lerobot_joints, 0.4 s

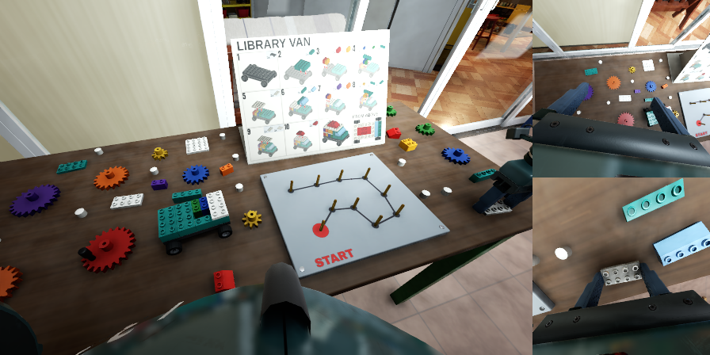R joints 95 78 -100 90 -89 85 -1, 430 -488 12, 0 0 -100, 21 -98 0, 64. L joints 16 105 29 112 107 -94 28, 369 401 340, 56 1 -83, 0 -100 -1, 110. Torso joints 229. Base. Head 4 46. Camera 110 5 398, 70 4 -72, 6 -100 0
{"right_j1.pos": 94.8, "right_j2.pos": 78.0, "right_j3.pos": -100.0, "right_j4.pos": 89.6, "right_j5.pos": -89.0, "right_j6.pos": 84.8, "right_j7.pos": -0.9, "right_grip.pos": 58, "left_j1.pos": 15.9, "left_j2.pos": 105.4, "left_j3.pos": 29.2, "left_j4.pos": 111.6, "left_j5.pos": 106.9, "left_j6.pos": -94.1, "left_j7.pos": 28.2, "left_grip.pos": 100, "t1.pos": 229.3, "forward.pos": 0.0, "left.pos": 0.0, "turn_left.pos": 0.0, "pan.pos": 3.5, "tilt.pos": 45.9}

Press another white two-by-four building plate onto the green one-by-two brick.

{"right_j1.pos": 95.2, "right_j2.pos": 78.0, "right_j3.pos": -99.6, "right_j4.pos": 89.7, "right_j5.pos": -88.9, "right_j6.pos": 85.6, "right_j7.pos": -0.8, "right_grip.pos": 47, "left_j1.pos": 16.0, "left_j2.pos": 105.3, "left_j3.pos": 29.2, "left_j4.pos": 111.6, "left_j5.pos": 106.9, "left_j6.pos": -94.2, "left_j7.pos": 28.2, "left_grip.pos": 100, "t1.pos": 229.4, "forward.pos": 0.0, "left.pos": 0.0, "turn_left.pos": 0.0, "pan.pos": 3.4, "tilt.pos": 45.9}
